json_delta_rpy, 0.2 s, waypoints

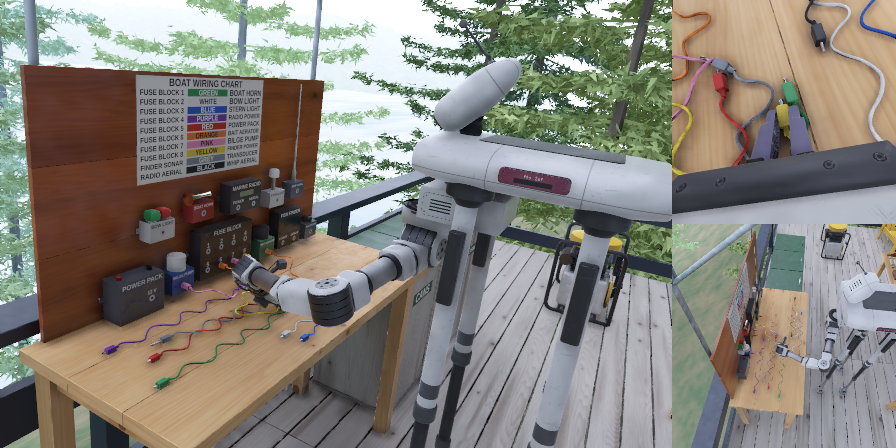R 629 61 16, -7 -70 -71, -99 10 0, 13. Base. Camera -141 1242 732, 44 -85 -30, -87 -49 11

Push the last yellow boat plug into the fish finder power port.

{"arm": {"position": {"x": -1.4, "y": -0.2, "z": -2.0}, "rotation": {"roll": 0.2, "pitch": 0.3, "yaw": -0.1}, "grip": 0.00}, "base": {"forward": 0.1, "left": 0.0, "turn_left": 0.0}}
